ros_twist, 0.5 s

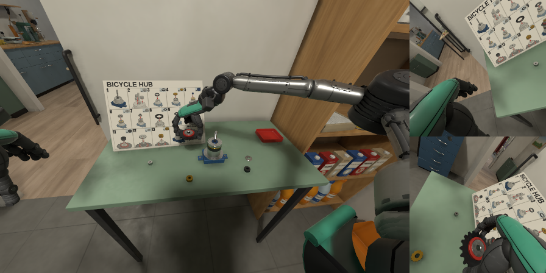R 531 -163 147, 1 0 -100, 66 75 1, 67, tips 15 4 125, 24 86 125, 6 87 126, -10 43 56, -22 42 51. L 451 213 194, 0 1 -100, -100 0 0, 96, tips 15 12 123, 21 -106 124, 4 -106 125, -13 -107 122, -28 -104 102. Base. Camera 143 -37 448, 71 -36 -61, -41 -91 6

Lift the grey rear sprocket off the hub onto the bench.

right_twist: {linear: {x: 0.016, y: 0.068, z: -0.199}, angular: {x: 0.00, y: 0.00, z: 0.00}}
right_gripper: {position: 0.052}
right_thumb: {thumb_x: 0.000, thumb_y: 0.000, thumb_z: 0.000}
right_index: {index_x: 0.000, index_y: 0.000, index_z: 0.000}
right_middle: {middle_x: 0.000, middle_y: 0.000, middle_z: 0.000}
right_ring: {ring_x: 0.000, ring_y: 0.000, ring_z: 0.000}
right_little: {little_x: 0.000, little_y: 0.000, little_z: 0.000}
left_twist: {linear: {x: 0.000, y: 0.000, z: 0.000}, angular: {x: 0.00, y: 0.00, z: 0.00}}
left_gripper: {position: 0.096}
left_thumb: {thumb_x: 0.000, thumb_y: 0.000, thumb_z: 0.000}
left_index: {index_x: 0.000, index_y: 0.000, index_z: 0.000}
left_middle: {middle_x: 0.000, middle_y: 0.000, middle_z: 0.000}
left_ring: {ring_x: 0.000, ring_y: 0.000, ring_z: 0.000}
left_little: {little_x: 0.000, little_y: 0.000, little_z: 0.000}
cmd_vel: {linear: {x: 0.000, y: 0.000}, angular: {z: 0.000}}
